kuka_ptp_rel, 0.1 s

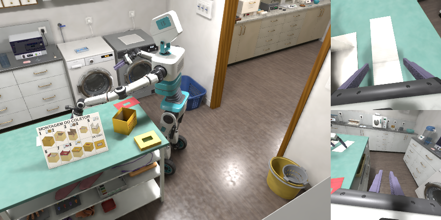R joints 51 27 -47 114 -142 66 25, 571 7 215, 67 56 -49, 64 -77 0, 26. L joints 74 55 -81 27 -98 52 17, 575 730 32, 35 32 -88, 68 -74 0, 128. Torso joints 390. Base. Camera -617 1814 1348, 28 -74 -61, -93 -36 1

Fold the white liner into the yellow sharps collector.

L: PTP_REL {A1 -0.46, A2 -0.62, A3 0.14, A4 -0.97, A5 0.36, A6 -0.48, A7 -0.46}
